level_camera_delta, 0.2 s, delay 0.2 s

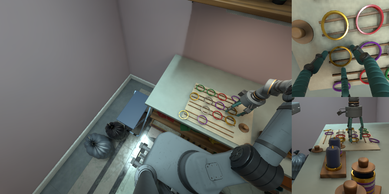R 643 758 312, 0 100 -1, -100 -1 -7, 76. Base. Camera 789, 0 87 49, 100 0 0

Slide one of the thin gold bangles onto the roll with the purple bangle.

R500501500500500500488 B500500500
